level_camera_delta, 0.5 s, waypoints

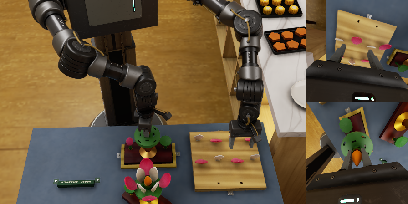R -47 1221 839, 0 100 0, -9 0 -100, 26. L 322 1238 780, 0 99 -12, -100 0 -2, 67. Base. Camera 1382, -1 78 63, 100 2 0

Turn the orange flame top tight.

R500500501501630500493 L500499501 B500500500
